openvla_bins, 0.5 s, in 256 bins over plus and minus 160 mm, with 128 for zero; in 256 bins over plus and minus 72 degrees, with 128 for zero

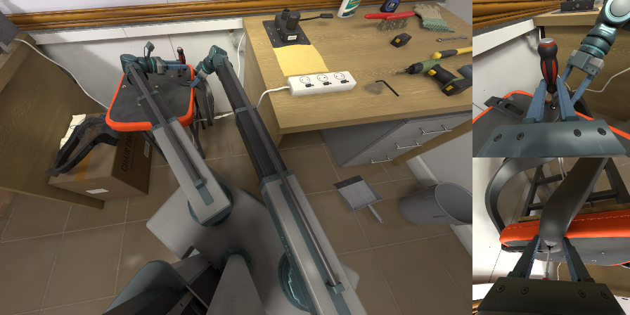R -234 -422 907, -64 15 76, -27 87 -40, 47. L -272 -473 827, 78 -31 55, 56 74 -38, 20. Camera 1211, 0 -45 -89

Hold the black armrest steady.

128 128 128 128 128 128 121 126 128 128 129 148 167 0
